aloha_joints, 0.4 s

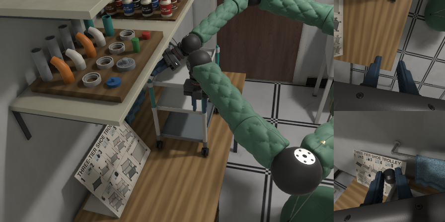R joints 100 24 -99 94 45 -39 -116, 952 129 486, 74 50 -46, 56 -83 0, 22. L joints 111 61 -99 115 -79 94 -37, 690 331 478, 2 1 -100, -100 -1 -2, 30. Torso joints 780. Base. Camera 446 1259 1298, 29 -70 -65, -95 -30 -10
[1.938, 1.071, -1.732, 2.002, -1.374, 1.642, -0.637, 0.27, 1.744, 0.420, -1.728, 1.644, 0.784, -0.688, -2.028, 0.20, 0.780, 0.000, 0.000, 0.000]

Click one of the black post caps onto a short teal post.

[1.938, 1.072, -1.733, 2.000, -1.375, 1.641, -0.639, 0.27, 1.742, 0.414, -1.729, 1.636, 0.784, -0.686, -2.029, 0.00, 0.780, 0.000, 0.000, 0.000]
